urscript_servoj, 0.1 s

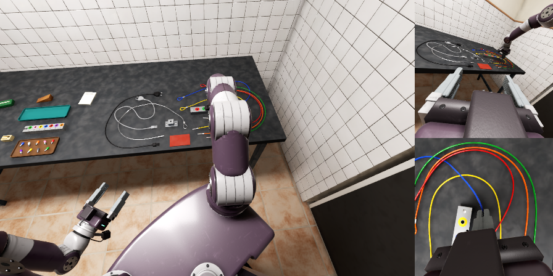R joints 38 50 46 43 -49 40 108, 407 -596 56, -15 -50 -85, -95 30 -1, 3. L joints 26 44 49 103 -89 -86 -5, 361 86 160, 43 -90 -7, -88 -44 19, 94. Torso joints 772. Camera -6 -47 814, 40 -36 -84, -66 -75 0
servoj([0.6609, 0.8644, 0.8071, 0.7485, -0.8613, 0.7004, 1.8914]) # right
rq_move(247) # right
servoj([0.4510, 0.7653, 0.8588, 1.7985, -1.5522, -1.5038, -0.0866]) # left
rq_move(0) # left
set_torso([0.772])

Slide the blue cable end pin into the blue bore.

servoj([0.6401, 0.8878, 0.8064, 0.7335, -0.8081, 0.7879, 2.0027]) # right
rq_move(255) # right
